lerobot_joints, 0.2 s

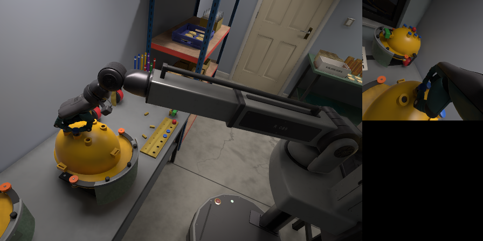R joints -22 96 231 10 -58 -17, 796 343 284, 4 2 -100, 81 59 4, 1, tips 18 31 104, 19 63 105, 7 33 70, -8 28 64, -17 31 56. Torso joints 689. Base. Camera 395 671 782, 18 -74 -65, -91 -38 18
{"j1.pos": -21.6, "j2.pos": 95.8, "j3.pos": 230.7, "j4.pos": 10.5, "j5.pos": -57.6, "j6.pos": -16.9, "grip.pos": 2, "thumb_x.pos": 18.1, "thumb_y.pos": 31.4, "thumb_z.pos": 104.2, "index_x.pos": 18.7, "index_y.pos": 63.0, "index_z.pos": 104.7, "middle_x.pos": 6.9, "middle_y.pos": 32.6, "middle_z.pos": 69.9, "ring_x.pos": -7.8, "ring_y.pos": 28.5, "ring_z.pos": 64.3, "little_x.pos": -16.8, "little_y.pos": 30.6, "little_z.pos": 56.1, "t1.pos": 688.8, "forward.pos": 0.0, "left.pos": 0.0, "turn_left.pos": 0.0}

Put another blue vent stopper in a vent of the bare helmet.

{"j1.pos": -21.5, "j2.pos": 95.4, "j3.pos": 229.4, "j4.pos": 10.5, "j5.pos": -57.3, "j6.pos": -17.0, "grip.pos": 0, "thumb_x.pos": 16.1, "thumb_y.pos": 34.4, "thumb_z.pos": 101.2, "index_x.pos": 19.2, "index_y.pos": 57.8, "index_z.pos": 102.5, "middle_x.pos": 6.9, "middle_y.pos": 32.0, "middle_z.pos": 70.5, "ring_x.pos": -8.0, "ring_y.pos": 28.6, "ring_z.pos": 62.6, "little_x.pos": -16.3, "little_y.pos": 30.6, "little_z.pos": 56.9, "t1.pos": 688.8, "forward.pos": -0.1, "left.pos": -0.2, "turn_left.pos": 0.0}
